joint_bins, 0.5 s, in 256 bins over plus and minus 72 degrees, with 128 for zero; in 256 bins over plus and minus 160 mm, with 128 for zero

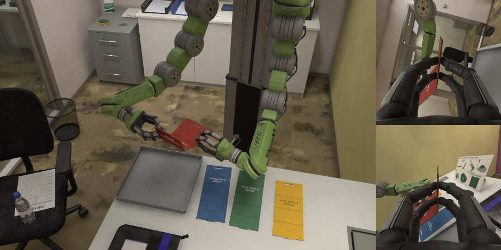R joints 14 28 12 53 131 -128 67, 594 -72 358, 3 100 -9, 94 -5 -33, 0, tips 19 -7 146, 18 6 146, -18 5 146, -18 -8 146. L joints 12 -4 32 50 141 -132 -42, 454 30 277, -3 -100 9, -20 -8 -98, 0, tips 18 8 146, 18 -5 146, -18 -7 146, -18 5 145. Torso joints 836. Base. Camera 1363 602 1250, -63 -44 -64, -55 83 -2

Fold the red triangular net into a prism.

129 124 128 136 130 127 97 0 128 128 128 128 128 128 128 128 128 128 128 128 128 127 135 125 129 129 166 0 128 128 128 128 128 128 128 128 128 128 128 128 128 128 128 128
